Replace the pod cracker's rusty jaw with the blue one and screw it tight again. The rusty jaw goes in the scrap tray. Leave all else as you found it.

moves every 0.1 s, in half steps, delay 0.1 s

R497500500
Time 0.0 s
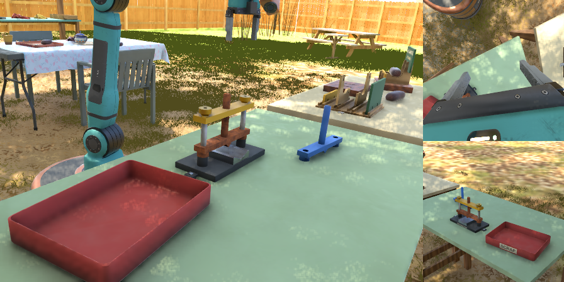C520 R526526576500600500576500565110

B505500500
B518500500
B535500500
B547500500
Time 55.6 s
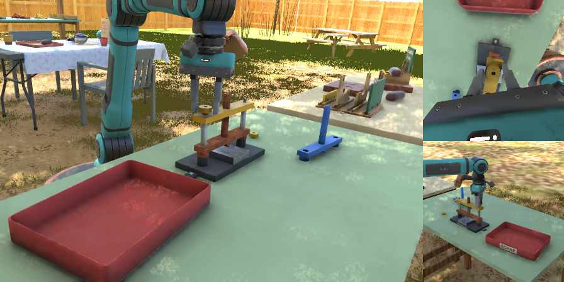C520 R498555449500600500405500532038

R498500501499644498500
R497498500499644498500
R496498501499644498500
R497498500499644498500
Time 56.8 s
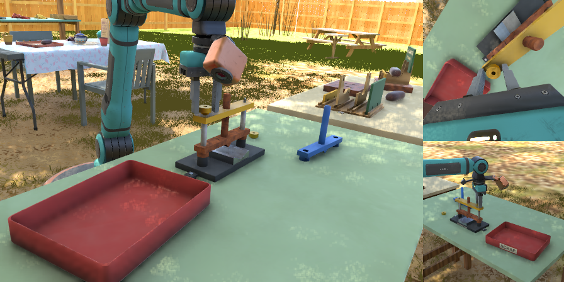C520 R499555449500600500595500533038

R497498500500642500500
R497500500500642500500
R497500500500644500500
R497500500500644500500
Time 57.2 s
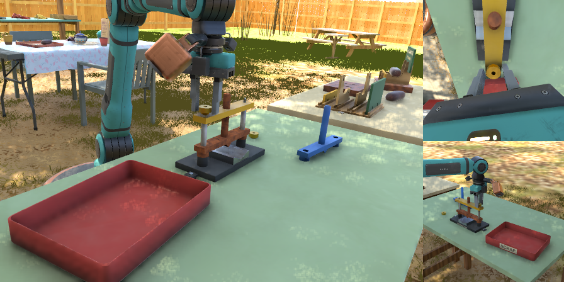C520 R498555449501600500588499453038

R497500500500644500500
R498498501502644499500
R498498501502644499500
R497500500502640499500
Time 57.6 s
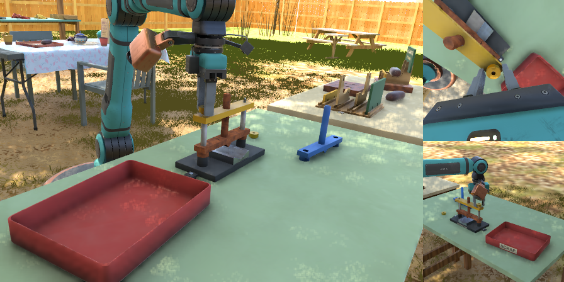C520 R498555449500600499524499403038

R497500500502626499500
R497500500502604499500
R496500501502568499500
R496500501500530500462
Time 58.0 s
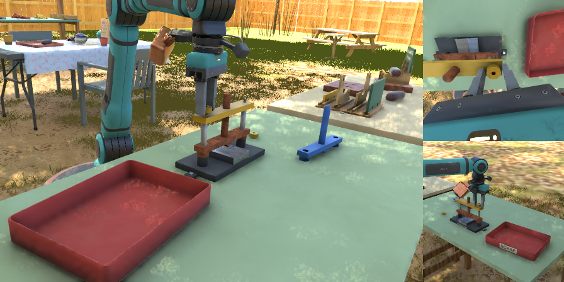C520 R499555449500600499452499412038

R496500501500484500500
R497498500500444500500
R497498500500404500500
R497498500500378500500
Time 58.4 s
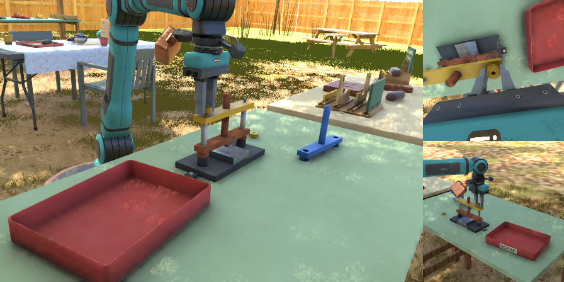C520 R498555449500600499450500414027

R497498500500364500500
R497498500500358500500
R497498500498356501500
R498498501498356501500
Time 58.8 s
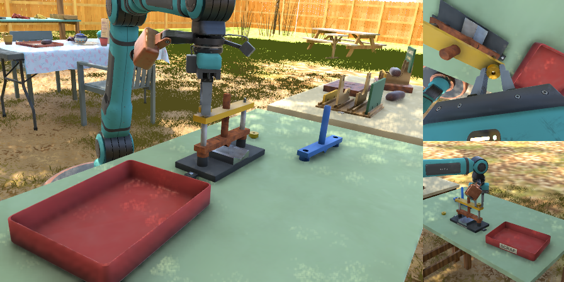C520 R498555449501600500521500402027

R498498501498356501500
R498498501498356501500
R497498500498356501500
R497498500498356501500
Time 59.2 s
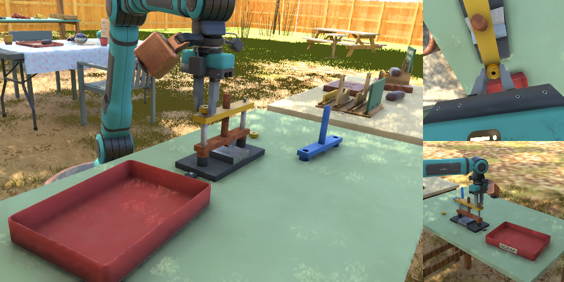C520 R498555449500600500586500449027

R496498501498356501500
R496498501498356501500
R496498501498356501500
R497498502500356500500
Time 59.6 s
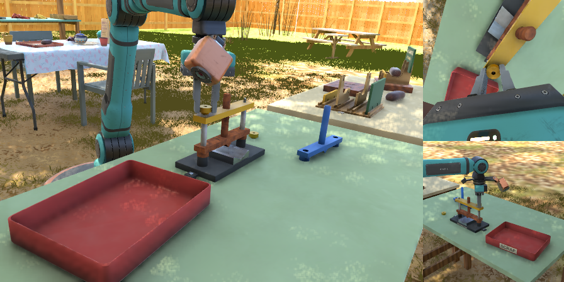C520 R499555449500600500596500530027

R497498502500356500500
R496498501500356500500
R496498501500356500500
R496498501500356500500
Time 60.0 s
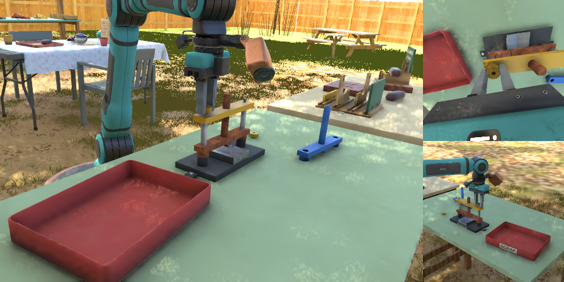C520 R499555449500600500542500591027

R496498501500356500500
R496498501500356500500
R497498500500356500500
R497498500500358500500
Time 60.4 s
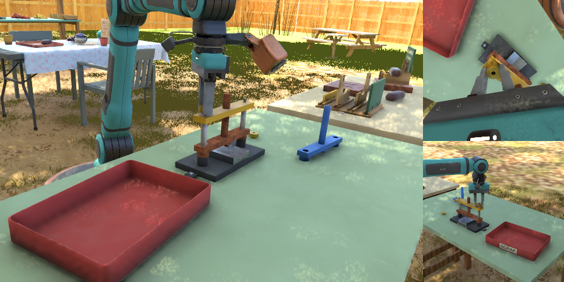C520 R499555449500600500462500592027

R497498500500358500500
R497498500500360500500
R497498500500374500500
R497498500500394500500
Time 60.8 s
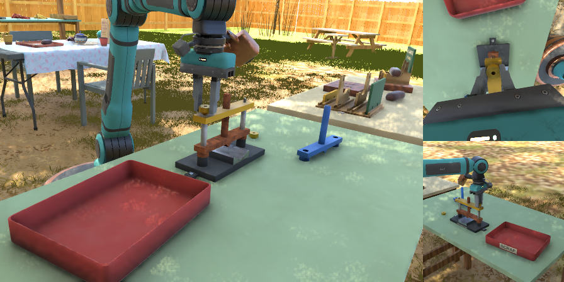C520 R499555450500600500406500535027

R497498500500432500500
R497498500500464500500
hold
hold
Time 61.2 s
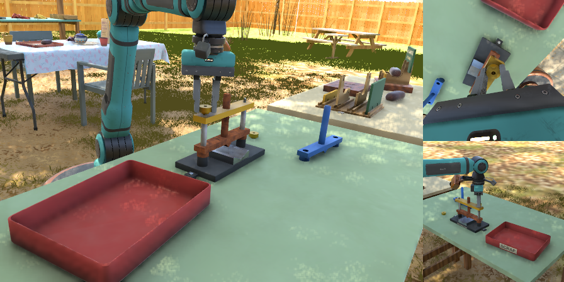C520 R498555450500600500401500488027

hold
hold
R497500500499528498511
R497500500499560498500
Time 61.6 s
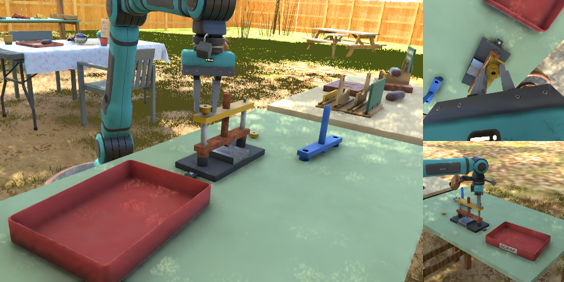C520 R498555450500600500401500487027

R497500500500598500500
R497500500500622500500
R497500500500636500500
R496498501499642498500
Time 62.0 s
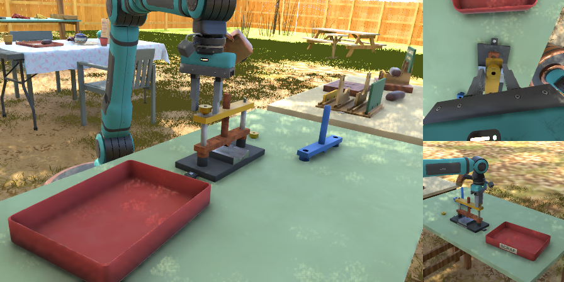C520 R499555449500600500409500541038

R496498501499644498500
R497500502499644498500
R498500501499644498500
R498500501499644498500
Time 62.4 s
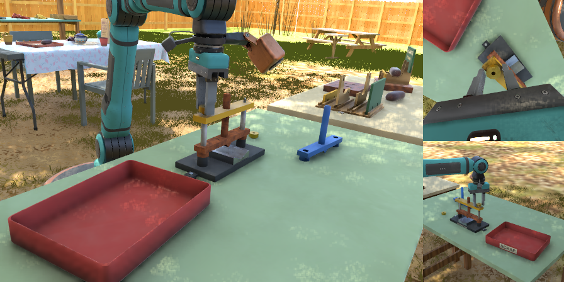C520 R498555449500600500468500595038

R497500500499644498500
R497500500499644498500
R497500500499644498500
R497498500500644500500
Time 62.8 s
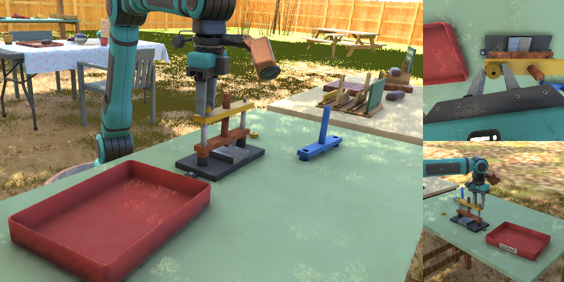C520 R498555449500600500549500587038

R497498500500644500500
R497500500500644500500
R498500501500642500500
R498500501500642500500
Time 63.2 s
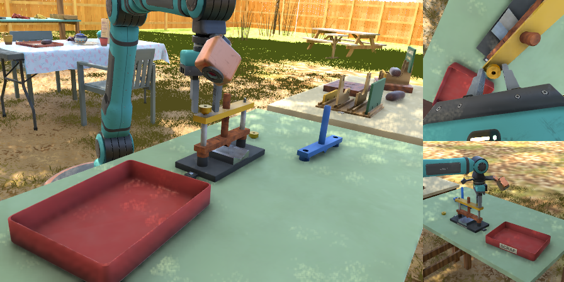C520 R498555449500600500597500523038

R498500501500644500500
R497500500500644500500
R496500501500644500500
R496500501500644500500
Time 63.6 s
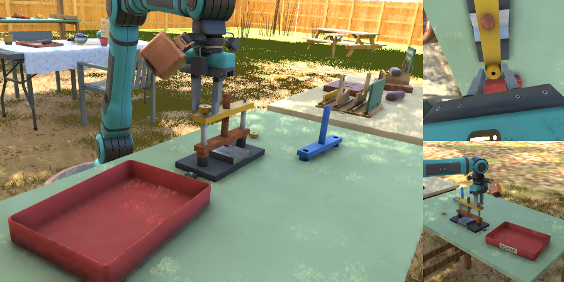C520 R499555449500600500583499444038

R496500501500644500500
R497498500500644500500
R497498500502644499500
R497498500502640499500
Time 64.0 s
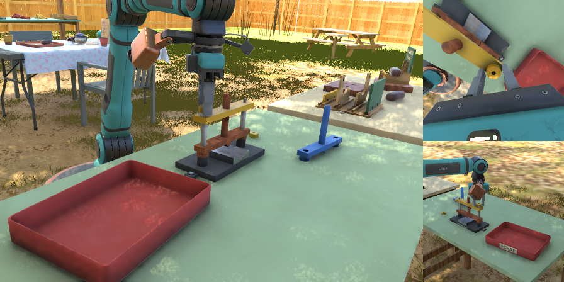C520 R498555449500600499514499401038

R497500500502626499500
R497500500502604499500
R498500501502568499500
R498500501500530500462
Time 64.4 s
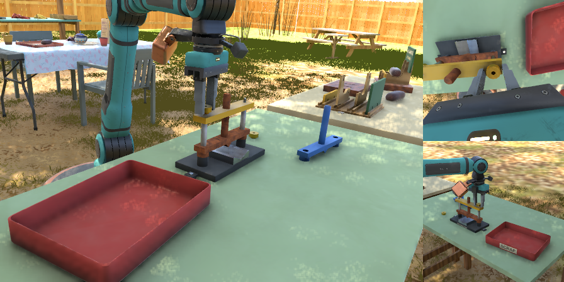C520 R498555449500600499447499415038

R497500500500482500500
R497500500500442500500
R497500500500404500500
R497498500500380500500
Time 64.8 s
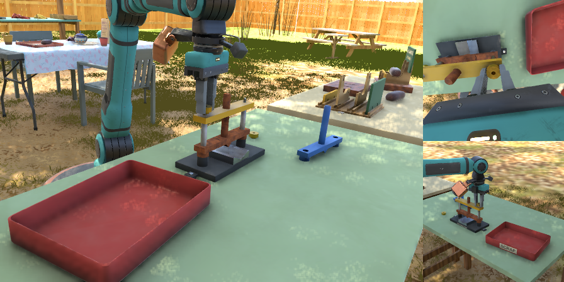C520 R498555449500600499456500410027

R497498500500364500500
R497498500500358500500
R497498500498356501500
R497498500498356501500
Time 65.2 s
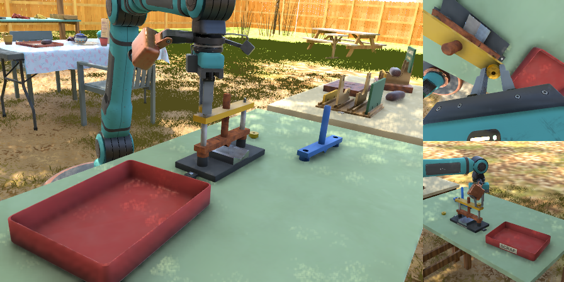C520 R498555449501600500531500405027

R497498500498356501500
R497498500498356501500
R497496500498356501500
R497496500498356501500
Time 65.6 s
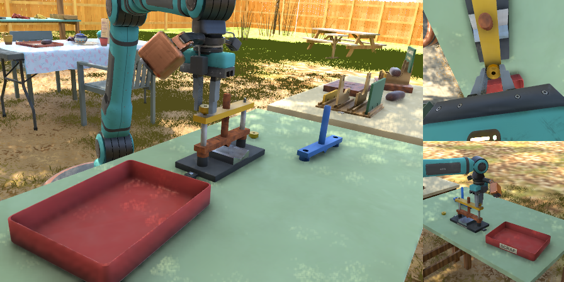C520 R498555449500600500591500459027

R497496500498356501500
R497496500498358501500
R497496500498358501500
R497496500497356500500
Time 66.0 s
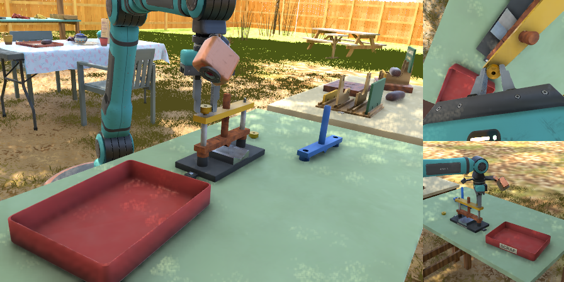C520 R498555449500600500592500539027

R497496500499356498500
R497496500499356498500
R497494500500356500500
R497494500500356500500
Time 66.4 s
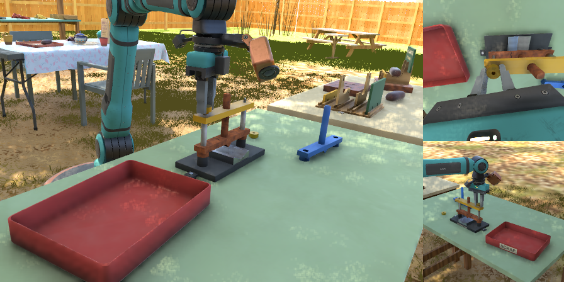C520 R498555449500600500533500594027

R497494500500356500500
R497494500499356498500
R497494500500356500500
R497494500500356500500
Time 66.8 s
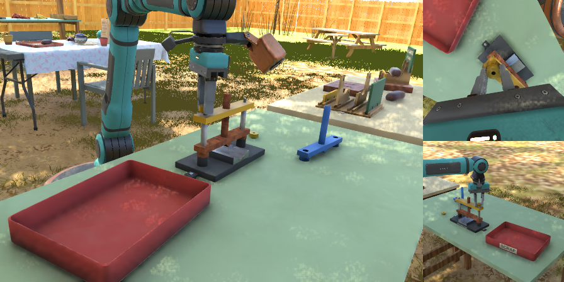C520 R498555449500600500453500588027

R497494500500356500500
R497498500500360500500
R497500500501374502500
R497500502501396502500
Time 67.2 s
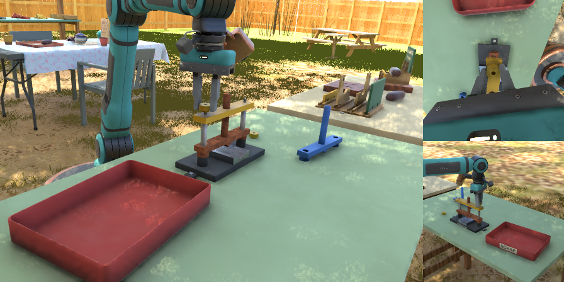C520 R499554449500600499403501525027

R497500502501432502500
hold
R497498500500488500500
hold
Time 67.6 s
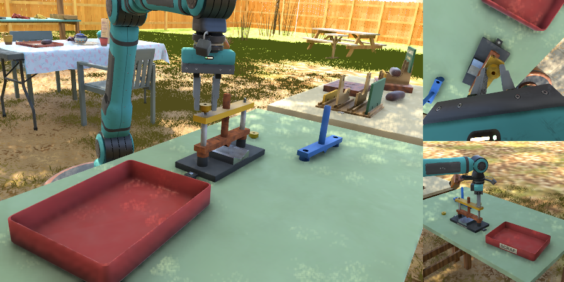C520 R498554450500600500401500487027

hold
hold
R496484501
R494468502
R484460512500502500500
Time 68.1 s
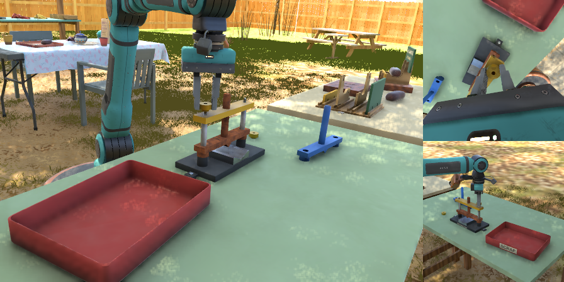C520 R498553449500600500401500487027

R471466521500504500500
R448488538500506500500
R430512550499506498500
R419542559500508500500
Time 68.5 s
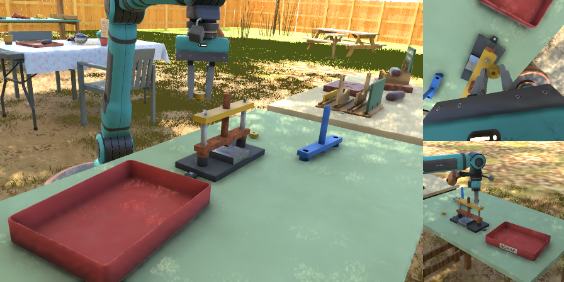C520 R493549453500600500401500489027

R416564561500508500500
R422584556500508500500
R432598552500508500500
R442608542500510500500
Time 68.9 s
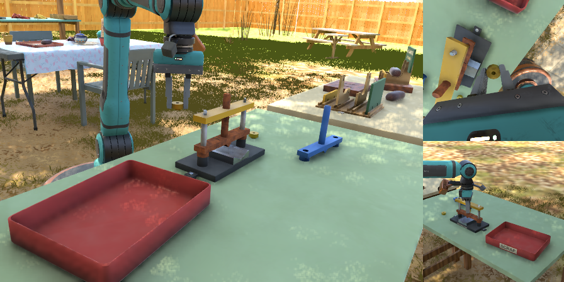C520 R481559463500600499400500493027

R453616534502510499500
R466614525502508499500
R477606516503506500500
R486584508501504502500
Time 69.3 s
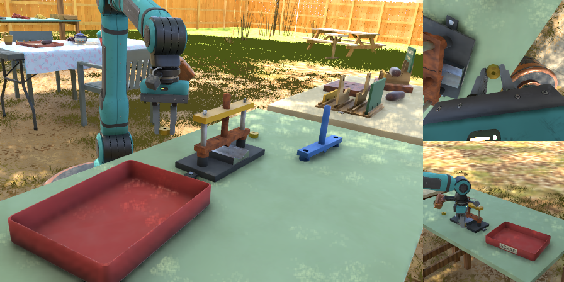C520 R473578468500600499400500499027

R492564503500504500500
R496546501
R498534501
R498520501
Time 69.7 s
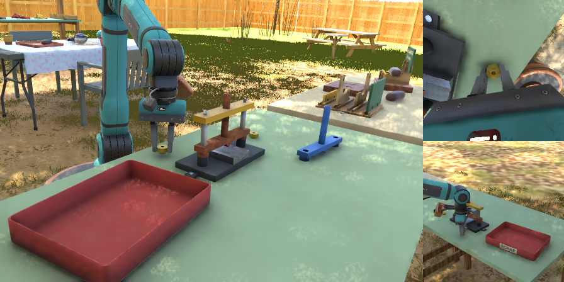C520 R472589469500600500400500501027

hold
R497502500
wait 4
R497502500
hold
hold
R497502500500500500521
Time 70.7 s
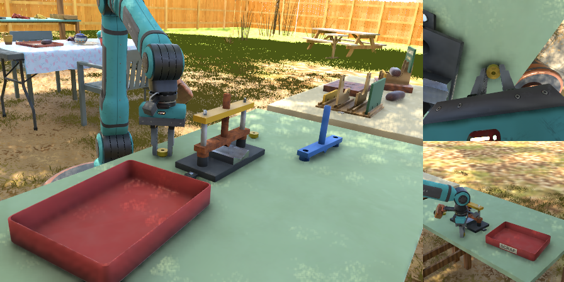C520 R473591469500600500400500501027

hold
hold
hold
R497488500
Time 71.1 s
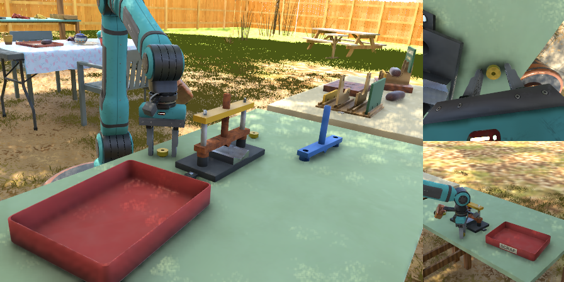C520 R472591469500600500400500501048

R497468500
R500436500500506500500
R504404499500518500503
R513380501500528500504
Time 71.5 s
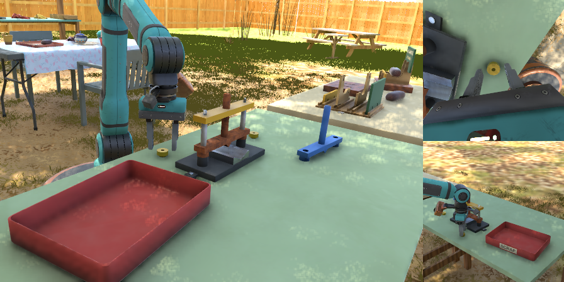C520 R473585469500600500400500502048

R523368498500534500500
R538368497500536500500
R554370496500536500500
R571380496500536500504
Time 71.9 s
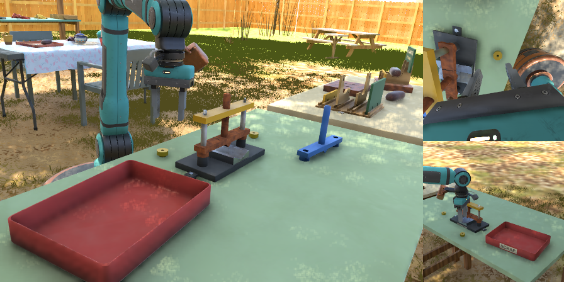C520 R477564469500600500402500521052

R585390495499536498500
R602406495499536498500
R616424493499538498500
R617452492502534499500
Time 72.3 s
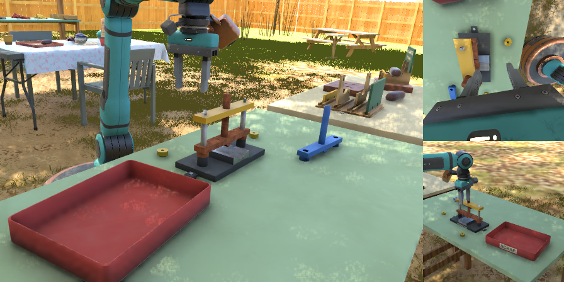C520 R492546468500600499409500541056

R609482493502530499500
R583516495502524499500
R552544497499518498500
R526566498499512498500
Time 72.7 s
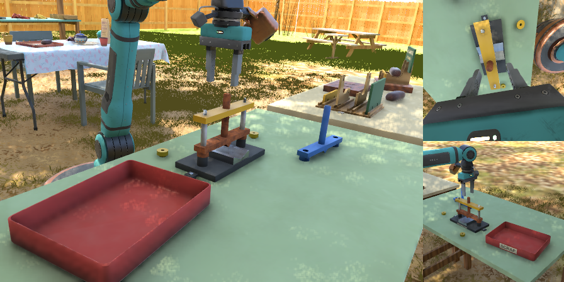C520 R509543467499600500417499556056

R509580499
R502580499
R498568501
R497546502
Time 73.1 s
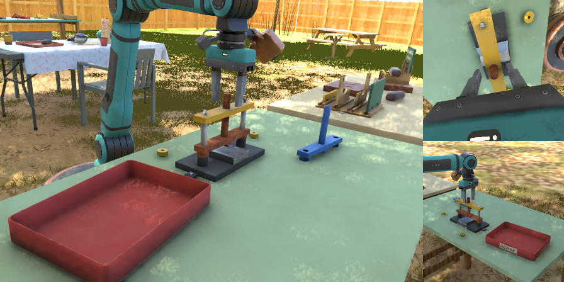C520 R511556466500600500420500559056

R496524501
R497510500
hold
hold
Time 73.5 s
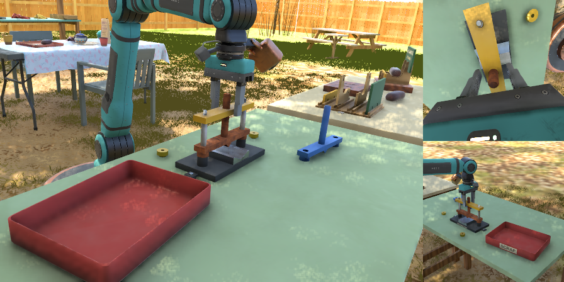C520 R511560466500600500419500559056

R497500500500500500460
R497498500500500500460
R497498500500500500460
R497498500500500500490
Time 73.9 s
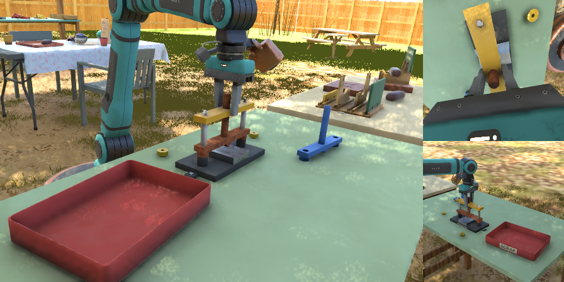C520 R511560466500600500419500559035

R497498500500500500490
R497498500500500500490
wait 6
R497496502
hold
hold
R497478500
R497458500
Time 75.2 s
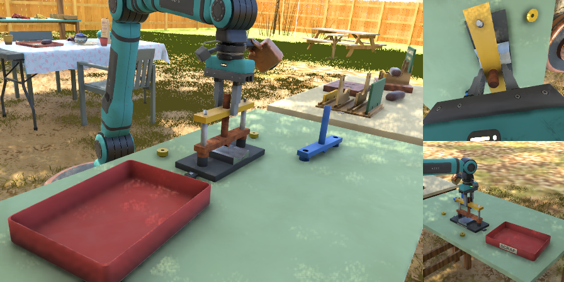C520 R511560467500600500419500559036

R497436500
R497424500
R499426498
R504434495
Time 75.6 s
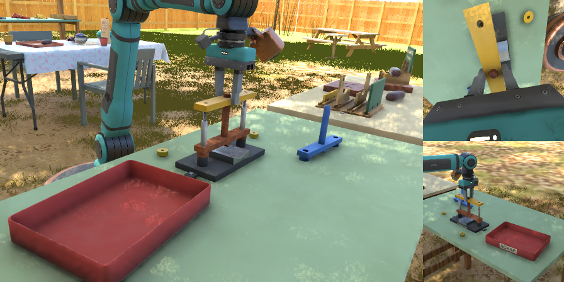C520 R511552466500600500419500559036

R523448481
R546460464
R570488447
R583516437
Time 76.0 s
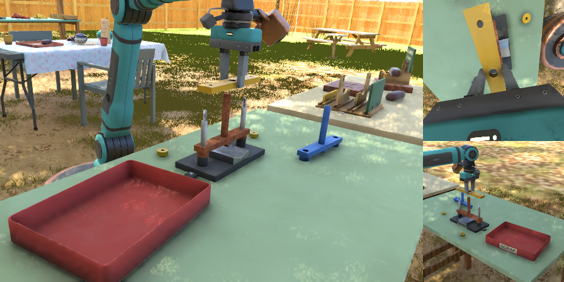C520 R515542464500600500419500559036

R585550436
R577578439
R562602450499502498500
R548618460
